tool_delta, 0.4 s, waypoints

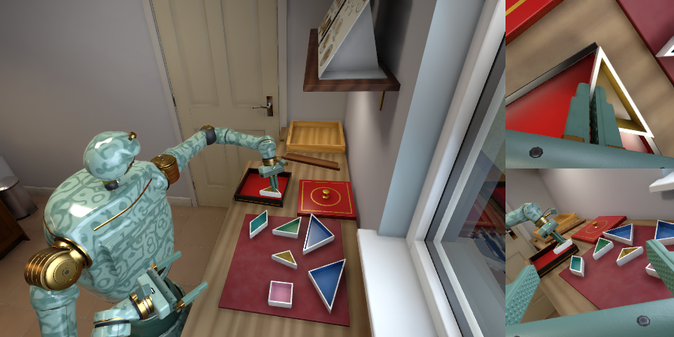R -218 645 484, 71 7 70, 68 20 -70, 110. L 48 825 1051, 14 93 -33, -87 -5 -49, 4. Base. Camera 903, -4 56 83, 100 7 0

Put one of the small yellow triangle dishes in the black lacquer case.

R500500500 L499498499500499501496 B500500500
